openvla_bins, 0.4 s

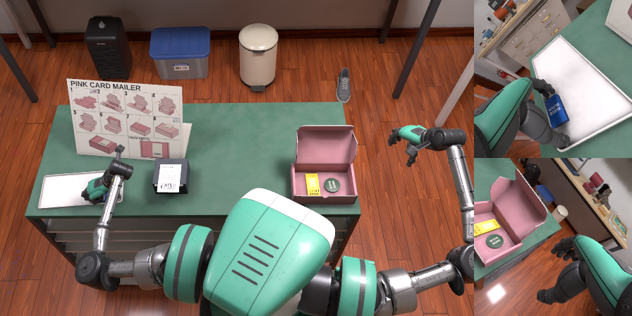R 520 -18 1383, 2 56 83, -40 -75 52, 75, tips 15 1 124, 21 92 126, 4 92 126, -13 93 122, -28 94 108. L -478 138 1571, 1 55 83, 100 -4 2, 84, tips 15 3 124, 24 -96 126, 6 -97 125, -10 -40 66, -22 -39 60. Base. Camera 2237, -2 -55 -83

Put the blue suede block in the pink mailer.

128 128 128 128 128 128 200 128 128 128 128 128 128 128 128 128 128 128 128 128 128 128 128 128 128 128 128 128 201 128 124 128 128 131 128 128 132 128 128 128 128 128 128 128 128 128 128
